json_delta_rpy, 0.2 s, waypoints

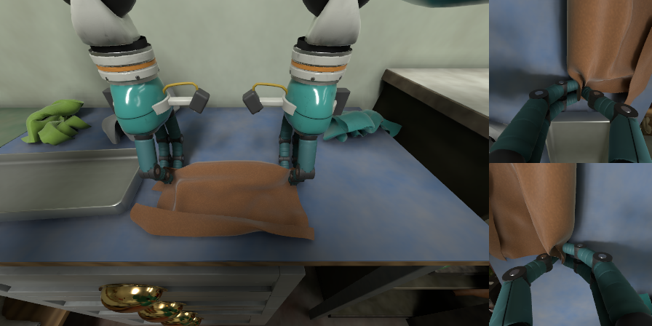R 406 -81 838, 0 0 -100, 100 1 0, 2, tips 0 -24 144, 12 -5 144, -12 -6 144. L 408 128 839, 1 -1 -100, -100 0 -1, 1, tips 0 23 144, 12 5 144, -12 5 144. Base. Head 0 43. Camera 190 0 1049, 73 0 -68, 0 -100 0

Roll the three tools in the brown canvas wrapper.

{"right": {"position": {"x": 0.6, "y": -0.1, "z": -1.1}, "rotation": {"roll": -0.1, "pitch": -0.1, "yaw": 0.0}, "grip": 0.00, "thumb": {"thumb_x": 0.0, "thumb_y": 15.0, "thumb_z": -5.2}, "index": {"index_x": 0.0, "index_y": -8.6, "index_z": -4.5}, "middle": {"middle_x": 0.0, "middle_y": -7.6, "middle_z": -5.1}}, "left": {"position": {"x": 1.6, "y": 0.0, "z": -2.0}, "rotation": {"roll": -0.1, "pitch": -0.3, "yaw": 0.0}, "grip": 0.00, "thumb": {"thumb_x": 0.0, "thumb_y": -13.6, "thumb_z": -4.5}, "index": {"index_x": 0.0, "index_y": 8.2, "index_z": -5.0}, "middle": {"middle_x": 0.0, "middle_y": 7.7, "middle_z": -4.6}}}
